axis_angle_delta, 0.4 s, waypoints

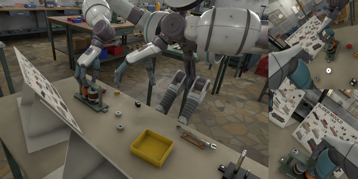R 690 -149 119, 0 0 -100, 100 1 0, 24, tips 22 35 153, 30 79 155, 6 80 155. L 637 101 193, 0 0 -100, -77 63 1, 119, tips 21 13 152, 30 -130 153, 6 -130 155. Base. Camera 1152 532 514, -67 -57 -47, -67 74 7

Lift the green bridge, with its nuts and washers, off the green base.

right position: -0.1 0.0 1.2; rotation: -0.56 -0.25 -0.79 0.1; gripper: 0.9; thumb: 0.2 2.2 -0.7; index: 0.0 -1.5 -0.4; middle: 0.0 -1.0 -0.4
left position: -0.1 0.0 0.1; rotation: -0.04 -1.00 0.00 0.1; gripper: 11.4; thumb: 0.0 -0.4 0.1; index: 0.0 0.9 0.1; middle: 0.0 0.5 0.0
base: 0.0 0.0 0.0
